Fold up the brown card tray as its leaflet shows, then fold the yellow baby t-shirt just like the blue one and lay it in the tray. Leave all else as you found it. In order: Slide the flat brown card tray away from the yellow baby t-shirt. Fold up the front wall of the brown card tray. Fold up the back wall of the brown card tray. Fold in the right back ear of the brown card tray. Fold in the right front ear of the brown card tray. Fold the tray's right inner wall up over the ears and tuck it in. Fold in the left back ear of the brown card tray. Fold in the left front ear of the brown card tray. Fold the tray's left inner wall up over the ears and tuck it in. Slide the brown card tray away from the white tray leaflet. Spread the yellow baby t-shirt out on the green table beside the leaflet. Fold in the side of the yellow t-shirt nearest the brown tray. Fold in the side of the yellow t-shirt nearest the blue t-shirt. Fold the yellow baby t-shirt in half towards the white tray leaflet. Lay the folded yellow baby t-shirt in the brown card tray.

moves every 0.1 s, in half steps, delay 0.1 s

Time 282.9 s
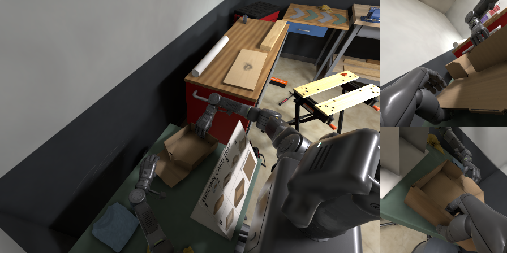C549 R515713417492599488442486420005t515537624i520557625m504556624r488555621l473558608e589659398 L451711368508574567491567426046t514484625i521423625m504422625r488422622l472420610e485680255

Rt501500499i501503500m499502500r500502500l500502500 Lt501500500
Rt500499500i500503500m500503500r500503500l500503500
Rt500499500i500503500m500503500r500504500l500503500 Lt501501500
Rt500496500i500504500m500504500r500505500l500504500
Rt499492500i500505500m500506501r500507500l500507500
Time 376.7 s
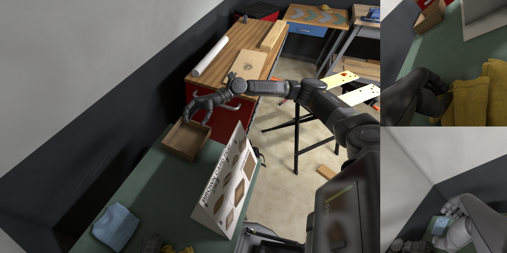C549 R501625368463531412408500539051t515514624i521580625m504580625r487580621l473583609e620619401 L464717274500600500499500400005t517458620i521440624m504435624r488437622l472435609e531674220

L500504497t499507503i500499501r500503500l500503500
Lt499507503i500498501m500500501
Lt499508503
Lr500501500l500502500
L500506494m500501500l500501500
Lt499508502i500498500m500499500r500498500l500498500
Lt499511502i500495500m500497500r500493500l500492500
Lt499513502i500494500m500496500r500491500l500491500
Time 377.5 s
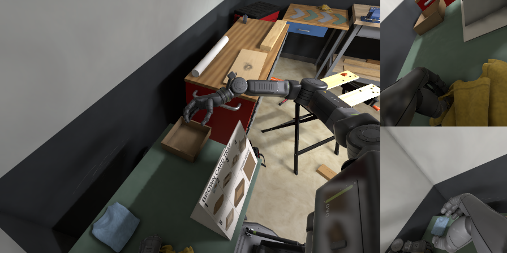C549 R502625368463531412408500539051t515514624i521580625m504580625r487580621l473583609e620619401 L465717274500600500499500400011t516462622i521437625m504435625r488440622l473438609e531674220

Lt499513502l500493500
L500504494t499513502r500496500
Li500501500m500501500r500501500l500501500
Lt500504501i500499500m499500500r500504500l500504500
Lt501494500i500503500m500502500
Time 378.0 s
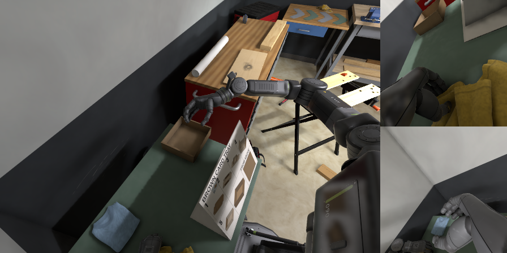C549 R502625368463531412408500539051t515514624i521580625m504580625r487580621l473583609e620619401 L464716274500600500499500400024t515471623i521432625m504432625r488432622l473430609e531674220

Lt502485497i500507499m500503499r500503500l500503500
Lt502480494i500510497m501505498
Lt501485496i500507498m500504499r500502500l500502500
Lt500495499r500503500l500503500
L502502499t500501501i500501500
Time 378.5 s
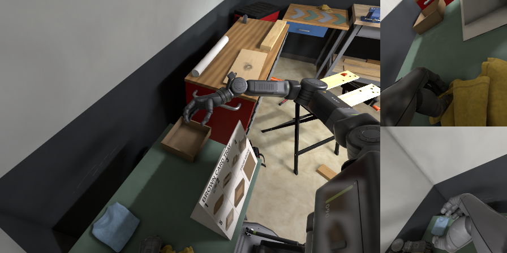C549 R501625368463531412408500539051t515514624i521580625m504580625r487580621l473583609e620619401 L464717274500600500499500400003t516456620i521439623m504437624r488437622l473435609e531674219

Lt500503502i500500501r500502500l500502500
L502504499t500505502i500499501m500500501r500502500l500502500
Lt500507503i500498501
Lr500502500l500502500
hold
Lt499508502r500499500l500499500
Lt499510503i500502501m500502501r500497500l500497500
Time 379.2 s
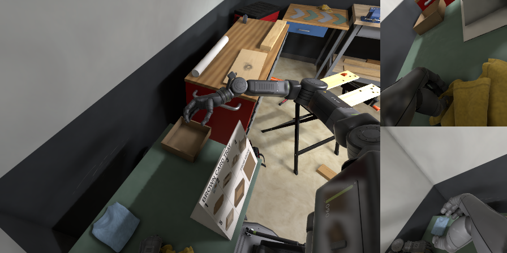C549 R502625368463531412408500539051t515514624i521580625m504580625r487580621l472583609e620619401 L464717274500600500499500400007t516458622i521437625m504437625r488441622l473439609e531674220

Lt500504502i500501500m500501500r500501500l499500500
Lt500498500i500503499m500502499l500501500
Lt501493498i500505498m500503498r500503500l500503500
L500504494t501491497i500506498m500504499
L502504496t501487495i500508498m500504499
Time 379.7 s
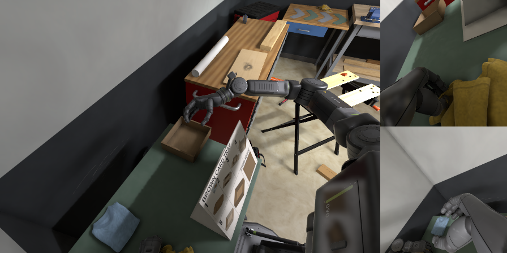C549 R502625368463531412408500539051t515514624i521580625m504580625r487580621l473583609e620619401 L464717274500600500499500400002t516457621i521440624m504439624r488442622l473439609e531674220

Lt502484493i499510497m500505498
Lt502482492i499511496m500506498r500501500l500501500
Li499512496
Lm501507498l500501500
Lt503481491r500501500l500501500
L502506499i500513495r500502500l500502500
Lm500507497
L502504499
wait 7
L502486499
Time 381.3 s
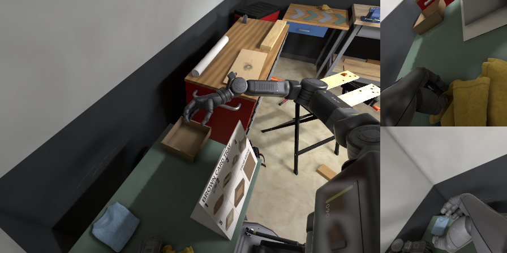C549 R502625368463531412408500539051t515514624i521580625m504580625r487580621l473583609e620619401 L464717274500600500499500400000t516456622i521440625m504440625r488444622l473443609e531674220

L501472502
L500464500502502499500
L500460500
L500460500t502481491i499514495m501507497
L500458503
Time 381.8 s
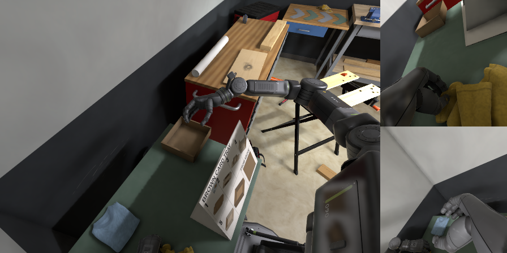C549 R501625368463531412408500539051t515514624i521580625m504580625r487580621l473583609e620619401 L464709274501600500499500400000t517455622i521440625m504441625r488444622l473443609e529673219

L501448507503498500500
L501438510508494501500
L501432513510492499500r500501500
L502432514510492499500
L502432514508492501500
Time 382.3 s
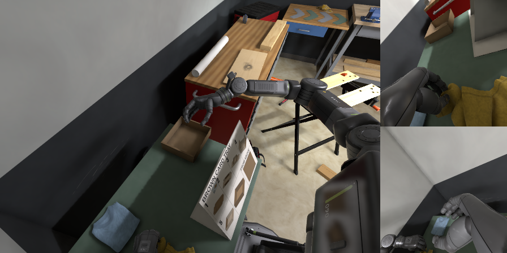C549 R501625368463531412408500539051t515514624i521580625m504580625r487580621l473583609e620619401 L464694278500600505503505400000t517455622i521440625m504441625r488445622l473443609e527672221

L502434514508492501500e486492496
L502434514511492501500e483490493
L502434511511494501500e487490503
L501434513508494501500
L502434514508492501500
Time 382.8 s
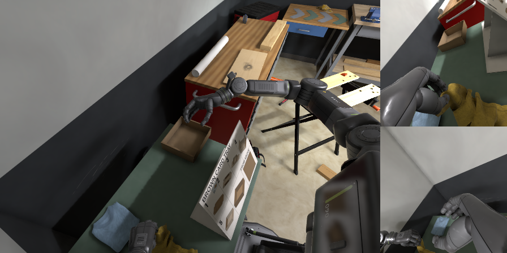C549 R502625368463531412408500539051t515514624i521580625m504580625r487580621l473583609e620619401 L465677282499599514510514402000t517455622i521440625m504441625r488445622l473443609e523669222

L502438514511492501500
L500438516515492502500t502481491e489494502
L500440516514492504500e485492492
L501440513514492504500
L501440513515490505500l500501500
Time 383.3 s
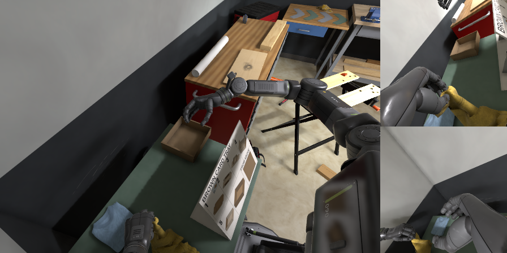C549 R502625368463531412408500539051t515514624i521580625m504580625r487580621l473583609e620619401 L464661287495597525517525405000t517454622i521439625m504441625r488445622l473443609e520667223

L500442516517490504500
L500442516514492504500
L500440516514492504500e482486495
L499440514514492504500e482486492
L501442513514492504500
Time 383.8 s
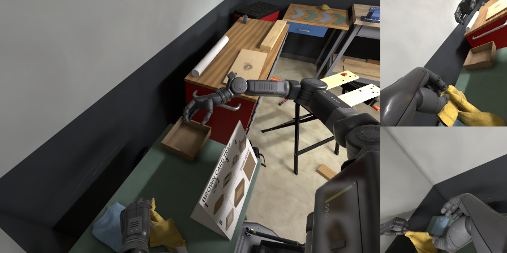C549 R502625368463531412408500539051t515514624i521580625m504580625r487580621l473583609e620619401 L464645292489592537523538410000t517454622i521439625m504441625r488445622l473444609e517664224

L502440514517492504500
L502442514515490502500
L500442516514490504500e483486502
L500440516514492504500e480482496
L501442513515492505500e485484508
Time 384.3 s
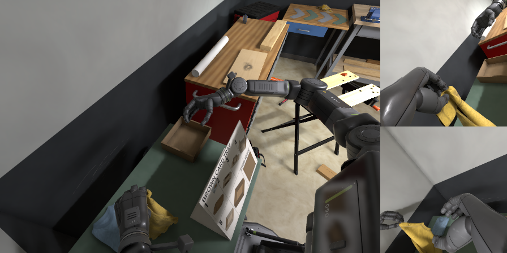C549 R502625368463531412408500539051t515514624i521580625m504580625r487580621l472583609e620619401 L464630298483586547529550419000t516454622i521439625m504441625r488445622l473444609e513661227

L501440513515492505500
L501440513514492504500e486484515
L502436511515494505500e478476496
L502436509514494507500e478476496
L501436507514494507500e481478512
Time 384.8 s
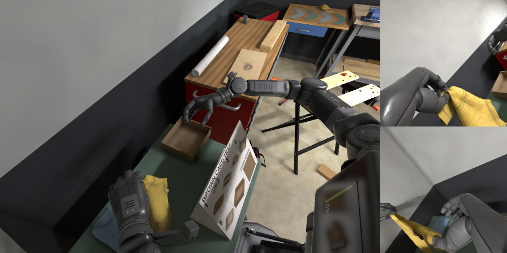C549 R502625368463531412408500539051t515514624i521580625m504580625r487580621l473583609e620619401 L463613302476579557531562428000t516454621i521439625m504441625r488445622l473444609e508656229

L501434507514494507500e486480523
L502436509514494507500e488480526
L502436509514494509500m500508497e485476516
L502436509514494509500e477472499
L501436507514494507500t502482491e477470499
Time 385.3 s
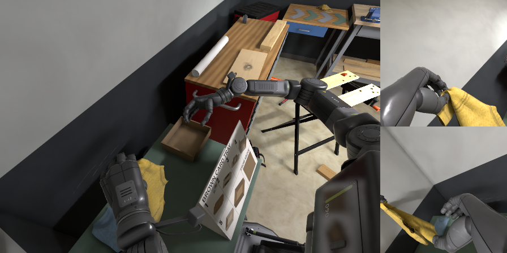C549 R502625368463531412408500539051t515514624i521580625m504580625r487580621l473583609e620619401 L463596305467569564531572438000t516454621i521439625m504441625r488445622l473444609e504649233

L501434507514494507500i499516494e483472515
L502436509514494507500
L502436509514494507500e484470512
L501436510514494507500e479466500
L501436507514494507500e483466507
